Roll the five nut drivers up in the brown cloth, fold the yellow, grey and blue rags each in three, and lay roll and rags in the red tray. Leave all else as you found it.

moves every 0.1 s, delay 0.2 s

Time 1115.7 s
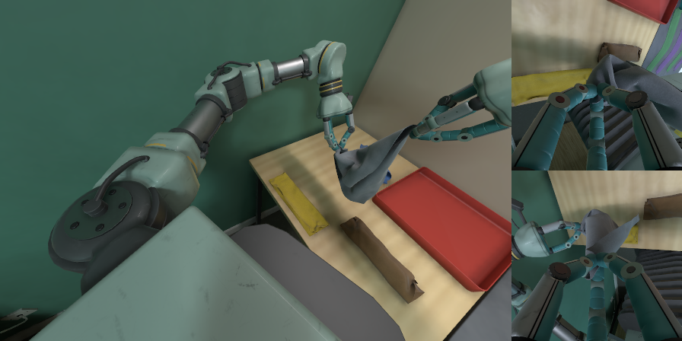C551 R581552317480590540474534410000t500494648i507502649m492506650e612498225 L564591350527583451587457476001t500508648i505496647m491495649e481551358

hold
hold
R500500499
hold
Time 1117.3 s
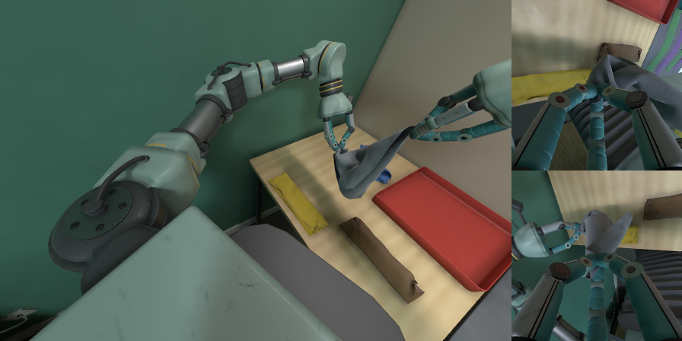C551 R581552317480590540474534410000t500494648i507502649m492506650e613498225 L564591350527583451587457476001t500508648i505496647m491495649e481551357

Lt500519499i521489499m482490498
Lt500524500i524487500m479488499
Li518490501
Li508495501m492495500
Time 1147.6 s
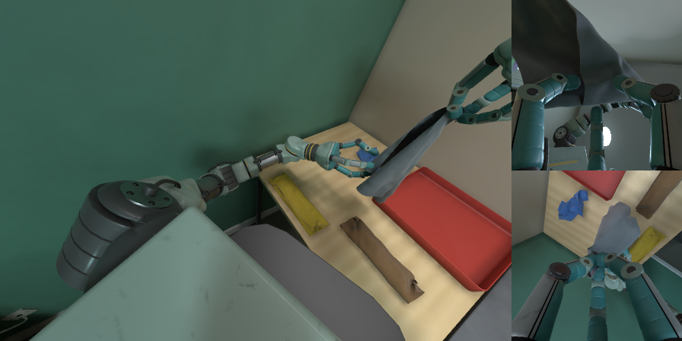C551 R592542317517593533412529463000t500494648i507502649m493506649e604491230 L579590330575469442541452578048t500532646i528484646m472484646e471615334

hold
hold
hold
hold
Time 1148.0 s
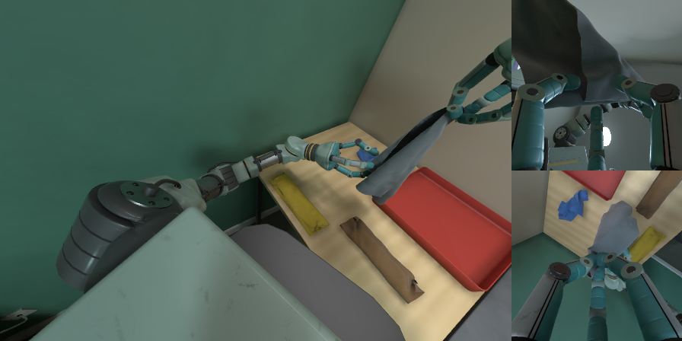C551 R592542317517593533412529463000t500494648i507502649m493506649e604491230 L579590330575469442541452578048t500532646i528484646m472484646e471615334

hold
hold
hold
Lt500496500i496502500m504502500
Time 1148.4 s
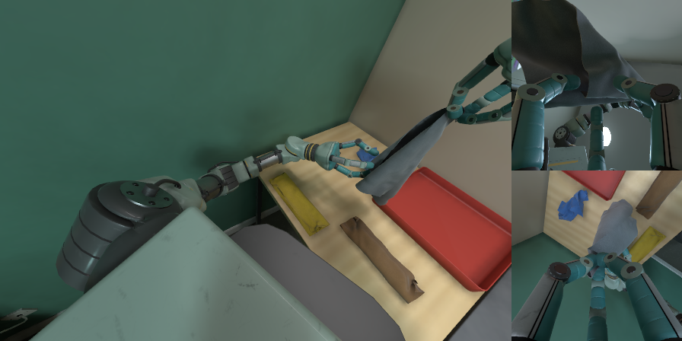C551 R592542317517593533412529463000t500494648i507502649m493506649e604491230 L579590330575469442541452578048t500532646i528484646m472484646e471615334

hold
Lt500496500
Lt500496500i496502500m504502500
Lt500496500i496502500m504502500
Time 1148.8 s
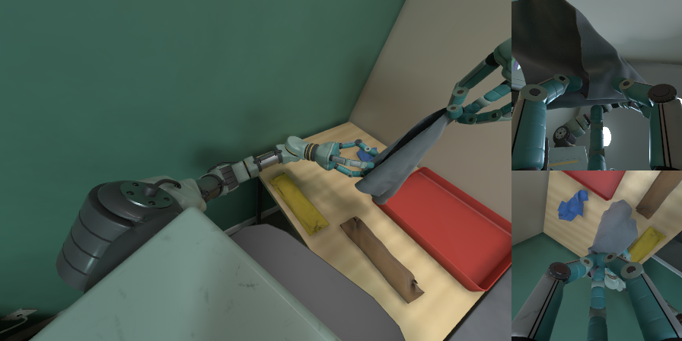C551 R592542317517593533412529463000t500494648i507502649m493506649e604491230 L579590330575469442541452578041t500528646i525486646m475485646e471615334

Lt500496500i496502500m504502500
Lt500496500i496502500m504502500
Lt500496500i496502500m504502500
Lt500496500i496502500m504502500
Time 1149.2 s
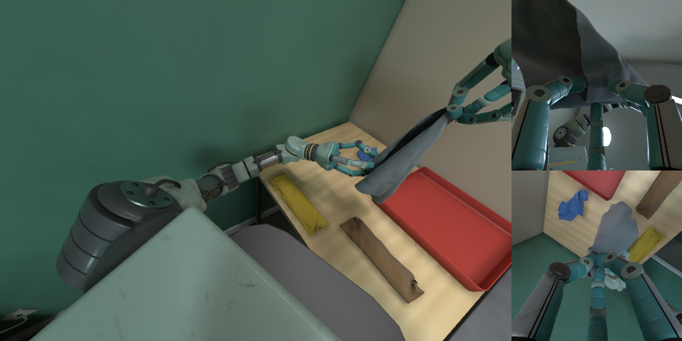C551 R592542317517593533412529463000t500494648i507502649m493506649e604491230 L579590330575469442541452578032t500524646i521488646m479488646e471615334

Lt500496500i496502500m504502500
Lt500496500i496502500m504502500
Lt500496500i496503500m504503500
Lt500496500i496503500m504503500
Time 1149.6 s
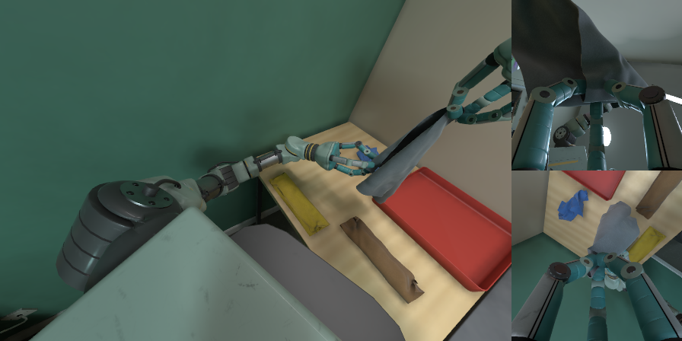C551 R592542317517593533412529463000t500494648i507502649m493506649e604491230 L579590330575469442541452578022t500519646i516490646m483490646e471615334

Lt500496500i496503500m504503500
Lt500496500i496502500m504502500
Lt500496500i496502500m504502500
Lt500496500i496502500m504502500
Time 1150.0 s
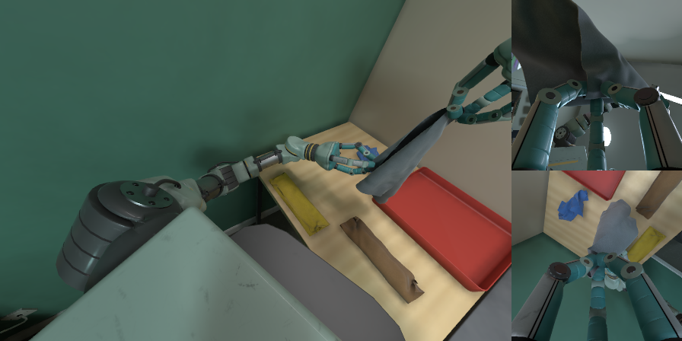C551 R592542317517593533412529463000t500494648i507502649m493506649e604491230 L579590330575469442541452578012t500514646i512493647m488493647e471615334

Lt500496500i496503500m504503500
Lt500496500i496503500m504503500
Lt500495500i495503500m505503500
Lt500494499i494503499m506503499
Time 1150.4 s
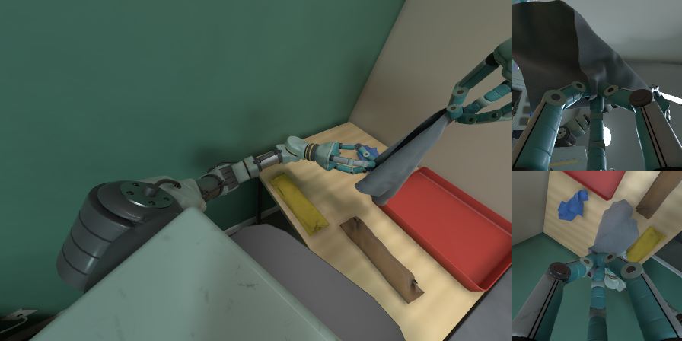C551 R592542317517593533412529463000t500494648i507502649m493506649e604491230 L579590330575469442541452578004t500510647i508495647m491495647e471615334

Lt500493499i493504499m503502499
Lt500495498i494503497m506503497
Lt500491495i489506493m512507493
Lt500486493i484509490m517510490
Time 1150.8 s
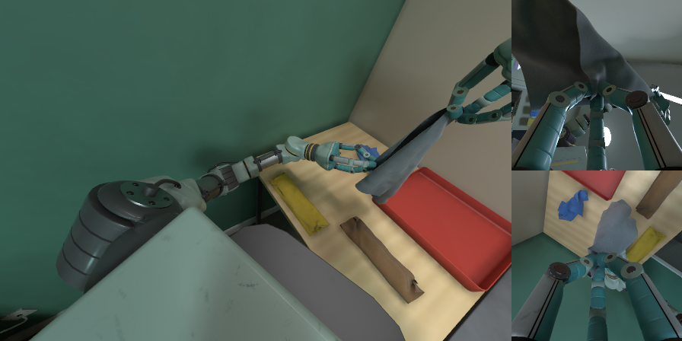C551 R592542317517593533412529463000t500494648i507502649m493506649e604491230 L579590330575469442541452578003t500509649i508496649m491495649e471615334

Lt500485492i482510489m519511489
hold
hold
Li482510489
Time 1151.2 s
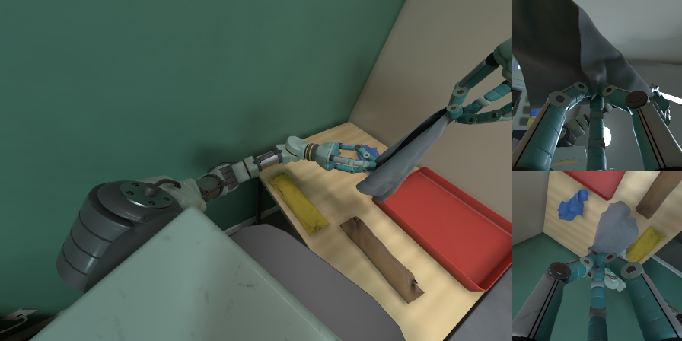C551 R592542317517593533412529463000t500494648i507502649m493506649e604491230 L579590330575469442541452578002t500509648i507496649m491495649e471615334

hold
hold
hold
hold
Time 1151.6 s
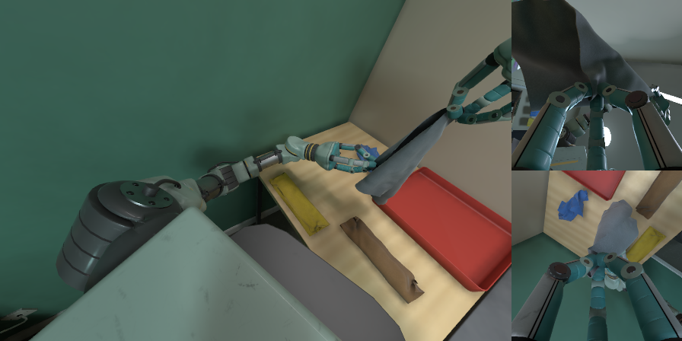C551 R592542317517593533412529463000t500494648i507502649m493506649e604491230 L579590330575469442541452578002t500509648i507496649m491495649e471615334

hold
hold
hold
hold
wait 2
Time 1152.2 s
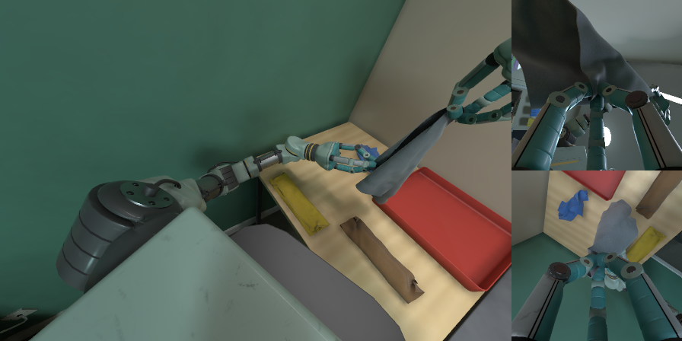C551 R592542317517593533412529463000t500494648i507502649m493506649e604491230 L579590330575469442541452578002t500509648i507496649m491495649e471615334

hold
R499500500500498500500 L498497504501500504500
R499502501500496501500 L496495508502501509500
R499505502499493501500 L493493514503502514500
R499507502499492501500 L492492517503502517500
R498508502499491501500 L492491520503502519500
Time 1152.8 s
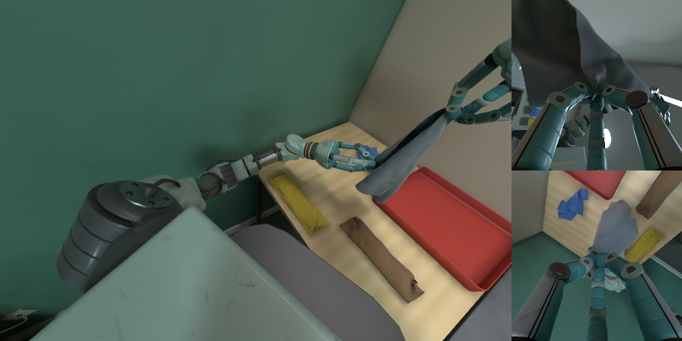C551 R592542317516593534412529462000t500494648i507502649m493506649e604491231 L579589331576473441543454577002t500509648i507496649m491495649e470613336

R498508502499491501500 L492491520503501520500
R498508503498491501500 L492490519503501520500
R499508503498491501500 L492490519503500520500
R499508503498491501500 L493489519502499520500
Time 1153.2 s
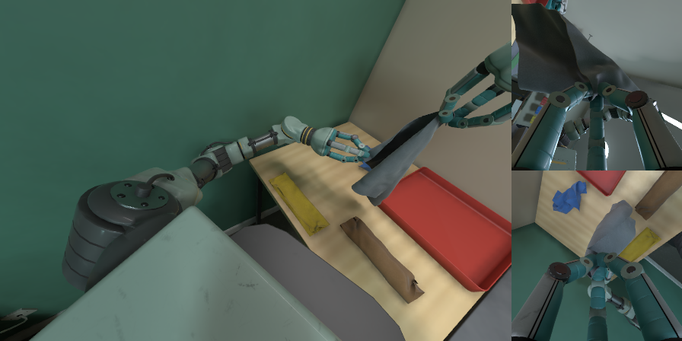C551 R591545318511594534417527452000t500494648i507502649m494506649e606494231 L576587338579492439554462575002t500509648i507496649m492495649e466601345

R500508503499491501500 L493489518502498521500
R500508504498492501500 L494488517501497521500
R500509504498492501500 L494487517502497520500
R500509503498492500500 L495487517501497520500
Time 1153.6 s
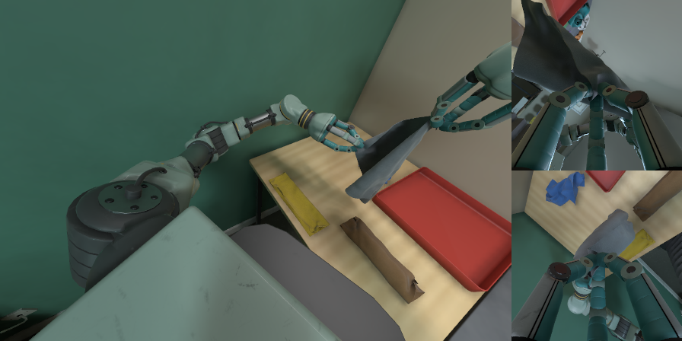C551 R591549320507594532422525442000t500494648i507502649m494506649e608497233 L574585345578514439562475574002t500509648i508496649m492495649e464588352

R500509503498492500500 L495488517502497520500
R500508503498493500500 L495488517502496520500
R500509503498493501500 L495488516502496520500
R500509504498493501500 L495487516501496520500
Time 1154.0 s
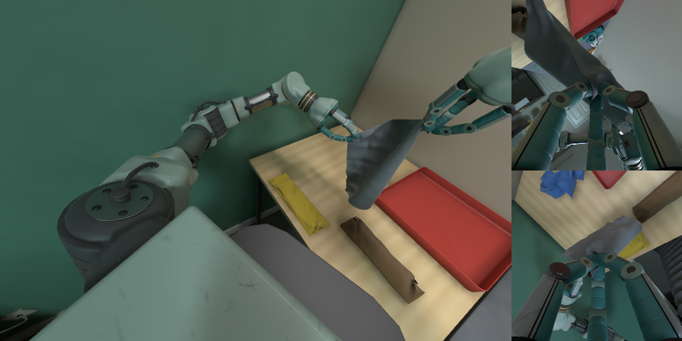C551 R591552322503595530428523434000t500494648i507502649m494506649e608499236 L572582352575534443564490576002t500509648i508496649m492495649e464574357

R500509504498492501500 L496488516501496520500
R500509504498492500500 L496488516502495519500
R501509504498492500500 L496488515503493519500
R500508504498492500500 L497487514505491518500
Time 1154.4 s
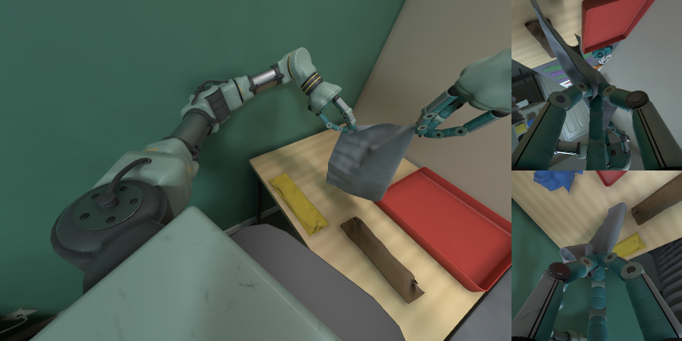C551 R591556324499596527434520427000t500494648i507502649m494506649e609502239 L570578359567552447561504580002t500509648i508496649m492494649e468561359

R500508503498493500500 L498488512505490517500
R501508503498493499500 L498489512506489516500
R501508503498493499500 L499489512506489515500
R501508504498493499500 L499489511507488515500
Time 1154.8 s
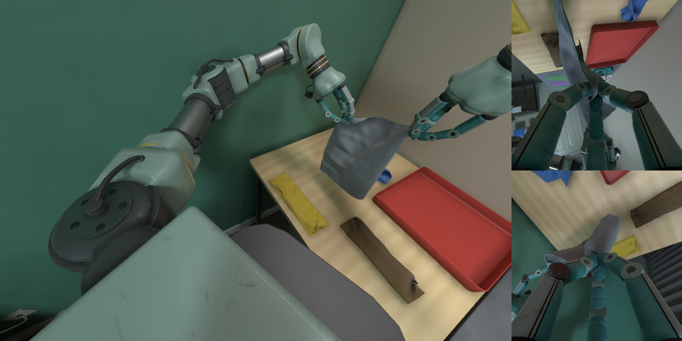C551 R591560326497597524442518421000t500494648i507502649m494506649e608504242 L568575365558569456550513586002t500509648i508496649m492494649e473550359

R500508504498493499500 L499489511506488515500
R501508504498493499500 L499490511506488516500
R500508504498493499500 L500490511506488516500
R501508504498493499500 L500490511507488515500
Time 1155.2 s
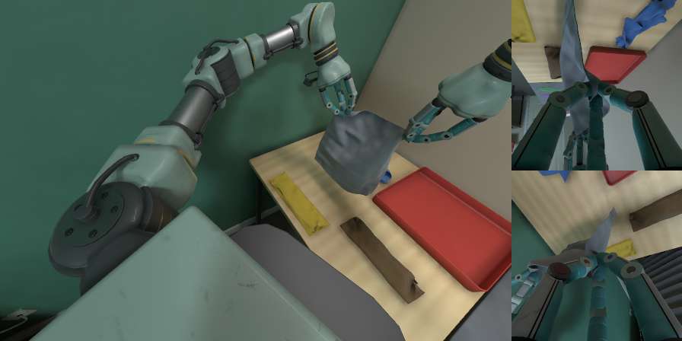C551 R591563328496598521449516415000t500494648i507502649m494507649e608506245 L568572370549582469535514593002t500509648i508496649m492494649e477540357

R500508504498493499500 L500489511507488515500
R500507503499494499500 L499491510506490513500
R500505502499496500500 L499492507504492510500
R500502500 L499496503502495506500
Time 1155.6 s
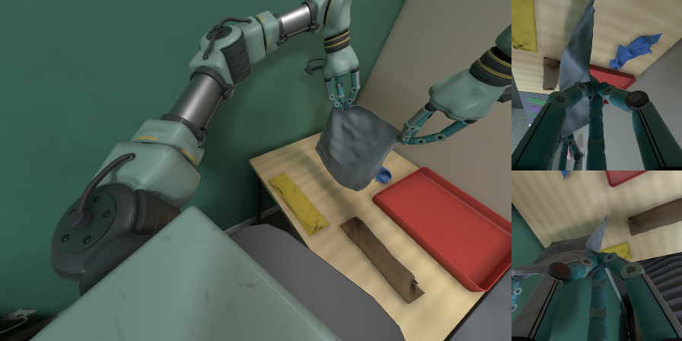C551 R591566330495598518457514411000t500494648i507502649m494507649e606508249 L567569376536592482518512598002t500509648i508496649m492494649e484531354

R500500499500499500500 L499497500
hold
hold
hold
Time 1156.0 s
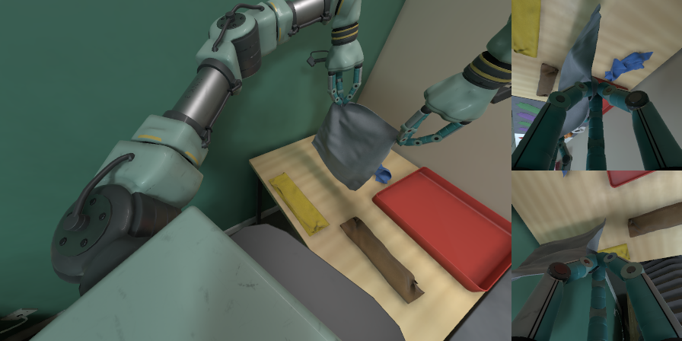C551 R591568330495598517461513409000t500494648i507502649m494507649e606510250 L567568378528595488509510599002t500509648i508496649m492494649e489527351

hold
hold
hold
hold
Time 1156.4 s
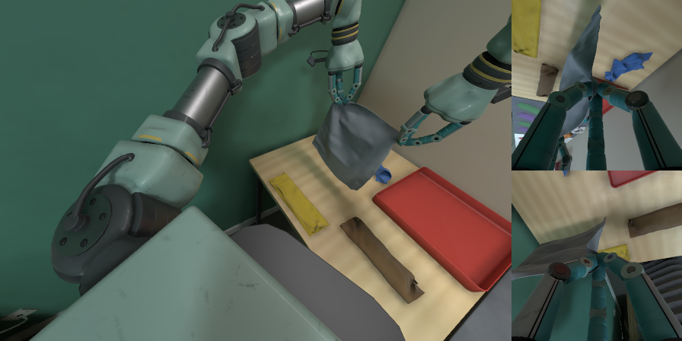C551 R592568330495598517461514409000t500494648i507502649m494507649e606510250 L567568378528595488509510599002t500509648i508496649m492494649e490527351

L499499497
hold
hold
hold
hold
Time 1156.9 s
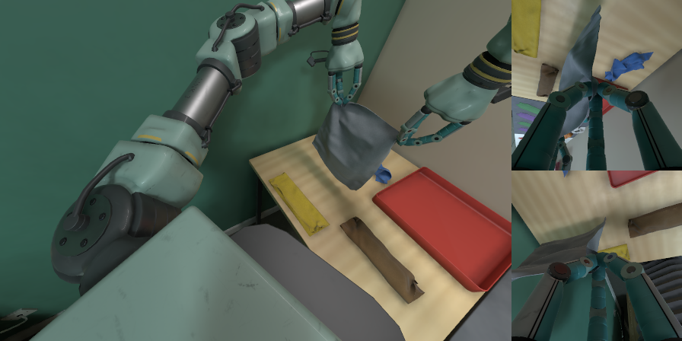C551 R592568330495598517461514409000t500494648i507502649m494507649e606510250 L567568378528595488509510599002t500509648i508496649m492494649e489527351

hold
R501500499 L501500499501500499500
R503501500 L503502500502500498500
R506502502501500499500 L506504502503499497500
R509503503502501498500 L507506504504499496500
R511504504503501498500 L509507505504498495500
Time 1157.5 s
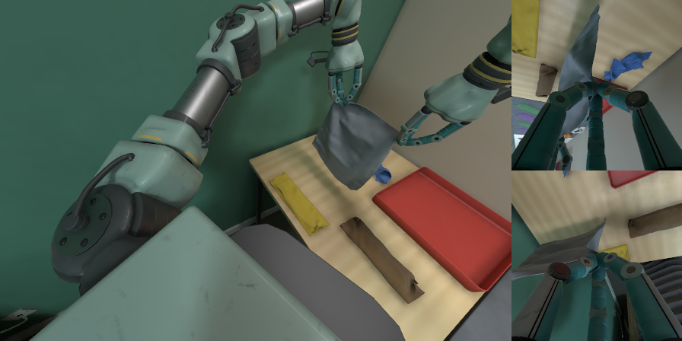C551 R592568331495598517461514409000t500494648i507502649m494507649e606510250 L568568378529595489510509599002t500509648i508496649m492494649e489527351

R512505504503501498500 L510508506505498494500
R512505504503501498500 L511509506505498494500
R512505504503501498500 L511510507505499494500
R513504505503501498500 L511509507505499494500
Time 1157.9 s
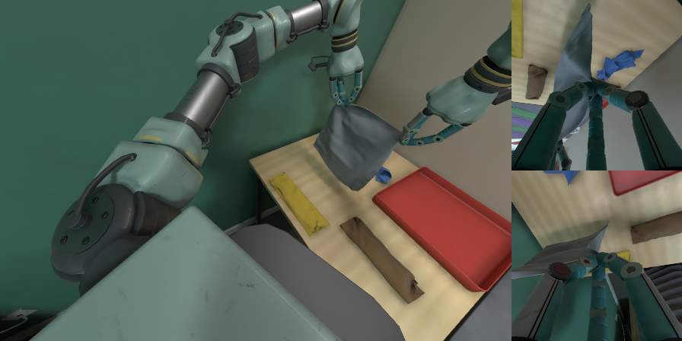C551 R596570333497598520460517410000t500494648i507502649m494507649e607511250 L571571381535594494508504600002t500509648i508496649m492494649e488530352

R513505505503501498500 L511509507505498493500
R513505505503501498500 L511508506505498493500
R512505504503501497500 L510509507505498493500
R512504504504501497500 L510509507505499494500
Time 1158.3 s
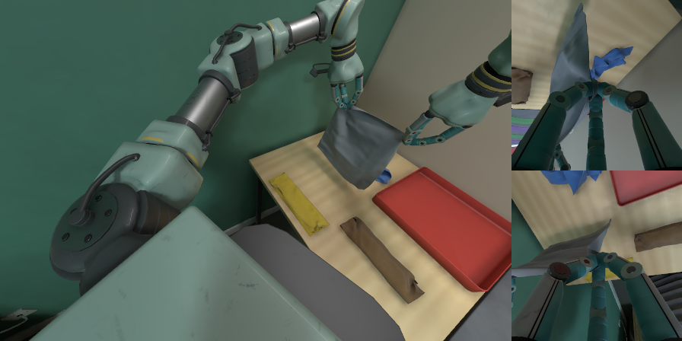C551 R601572335500597523460521411000t500494648i507502649m494507649e608513251 L576575384542591500506497600002t500509648i508496649m492494649e488534354

R513504504 L510509507505499494500
R513505505503501498500 L511509507505498494500
R513505505503501498500 L511508506505498494500
R512505505504501498500 L511509506505498494500
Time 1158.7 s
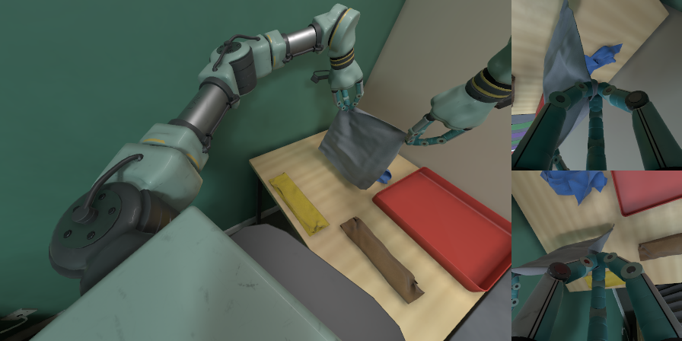C551 R605574337503596527460526412000t500494648i507502649m494507649e609515250 L580579387549587506504491600002t500509648i508496649m492494649e487539355

R512505504503500498500 L510509506505498494500
R511504503503500498500 L510509506504498494500
R510503503502501498500 L508507505504499495500
R508502502502501499500 L506505504503499496500
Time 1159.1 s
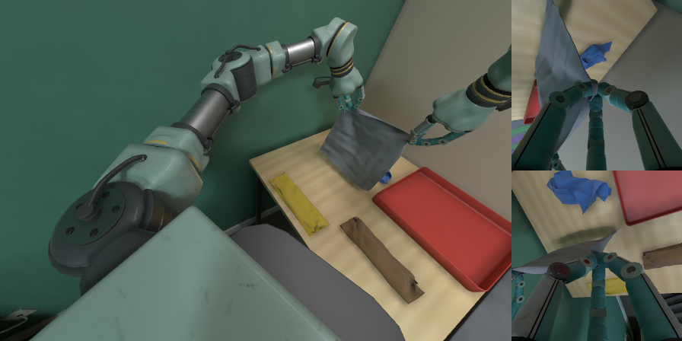C550 R609573343505595530459530414000t500494648i507502649m494507649e609514254 L583579393555583512501485599002t500509648i508496649m492494649e486540358

R505501501502501499500 L504503503503499497500
R502500500 L502501501
hold
R500499498
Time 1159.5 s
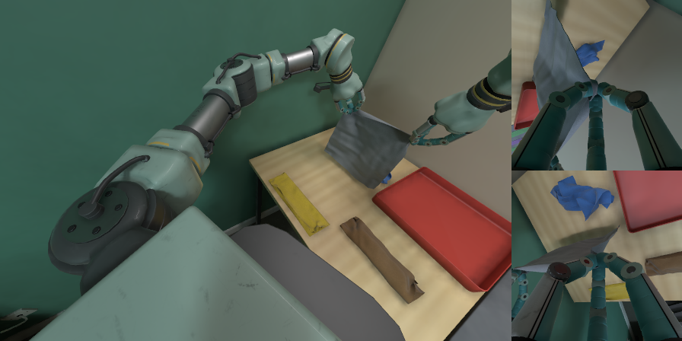C550 R612575345507594532459532415000t500494648i507502648m494507649e609516254 L586582395559579516499481598002t500509648i508496649m492494649e486544358

hold
hold
hold
hold
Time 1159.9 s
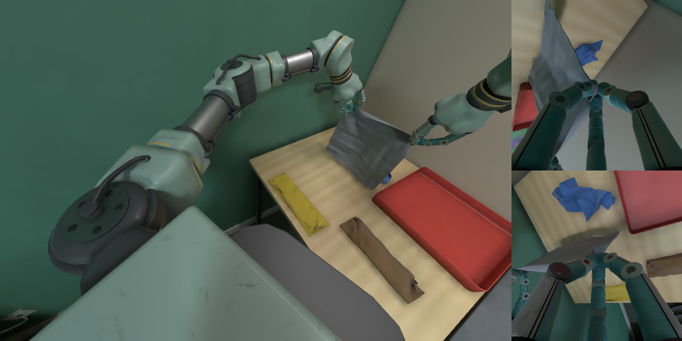C551 R614578342508594533459533415000t500494648i507502648m494507649e611519251 L587585393560579517498480598002t500509648i508496649m492494649e487547355

hold
hold
hold
hold
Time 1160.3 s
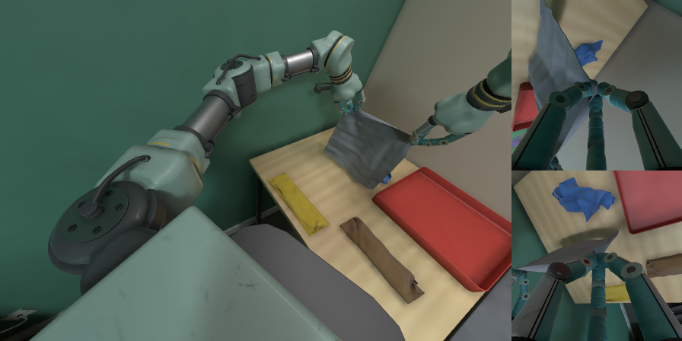C550 R612575345508594533459533415000t500494648i507502648m494507649e610516254 L586582396559579517498480598002t500509648i508496649m492494649e486544358

hold
hold
hold
hold
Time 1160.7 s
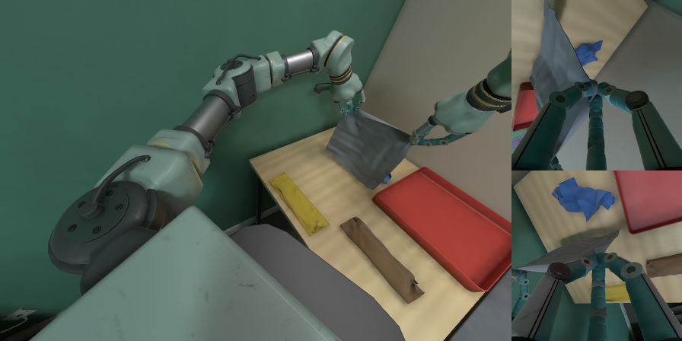C551 R614578342508594533459533415000t500494648i507502648m494507649e611519251 L587585393560579517498480598002t500509648i508496649m492494649e487547355

hold
hold
hold
hold
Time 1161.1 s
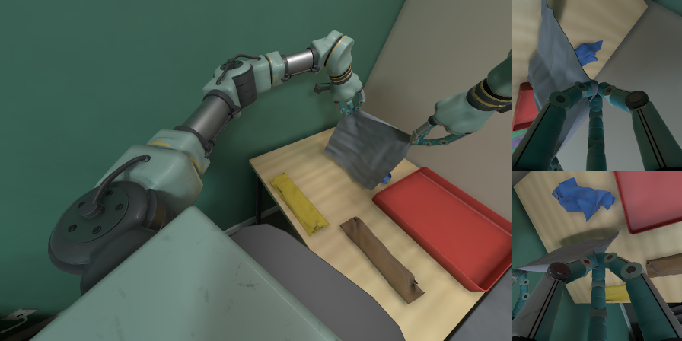C550 R612575345508594533459533415000t500494648i507502648m494507649e610516254 L586582396559579517498480598002t500509648i508496649m492494649e486544358

hold
hold
hold
hold
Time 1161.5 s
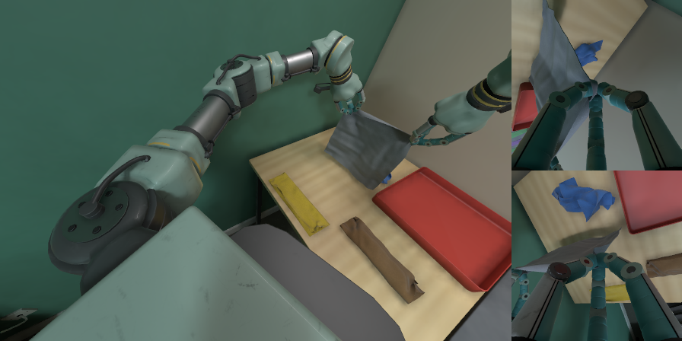C550 R612575345508594533459533415000t500494648i507502648m494507649e610516254 L586582396559579517498480598002t500509648i508496649m492494649e486544358

R502499499501500499500 L502499500
R504500500502500499500 L504500501501500499500
R508501502503500498500 L507501503502499498500
R510502503504500498500 L508502504503499498500
R511502504505500497500 L509502504503499497500
